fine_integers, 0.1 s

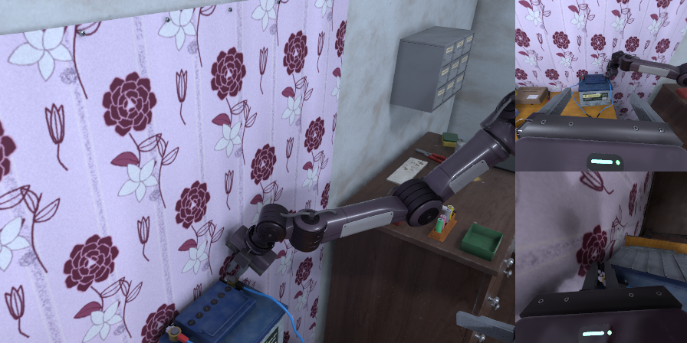R 719 -235 188, 39 -29 -87, -70 52 -49, 12. L 455 220 431, 60 -76 -25, -79 -62 -2, 110. Camera 765 599 917, -10 -87 -47, -99 11 1
71922,-23513,18762,-12736,25384,-6645,1211,45487,22050,43106,19232,-9496,14953,11000

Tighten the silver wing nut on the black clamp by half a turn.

71609,-23780,18954,-12582,25100,-7148,1584,45441,21916,43157,19232,-9517,14968,11000
